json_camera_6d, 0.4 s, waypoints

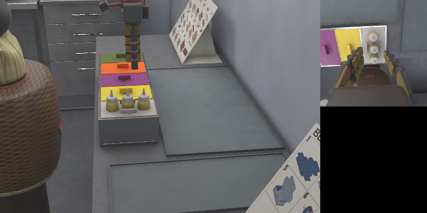R -80 -144 1282, 1 88 47, 12 46 -88, 53. Base. Camera 749, 1 -88 -47
{"arm": {"position": [-0.080, -0.144, 1.282], "rotation": [0.993, -0.062, 0.103, 0.120, 0.462, -0.879], "gripper": 0.053}, "base": [0.000, 0.000, 0.000]}

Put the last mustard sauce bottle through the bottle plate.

{"arm": {"position": [-0.103, -0.161, 1.271], "rotation": [0.993, -0.056, 0.106, 0.120, 0.463, -0.878], "gripper": 0.053}, "base": [0.000, 0.000, 0.000]}
